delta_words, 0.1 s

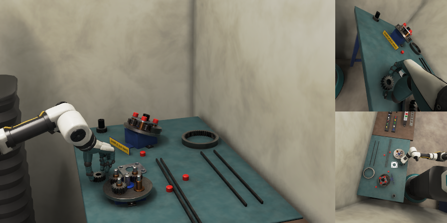R -226 616 1194, 1 100 2, 48 -3 88, 50, tips 15 14 124, 24 79 125, 6 80 125, -10 40 66, -22 40 59. Base. Camera 1491, 0 33 94, 100 1 0

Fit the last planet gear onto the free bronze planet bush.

R down 10 tipaway 0 open 1t500500500i500500500m500500500r500500499l500500500 B500500500
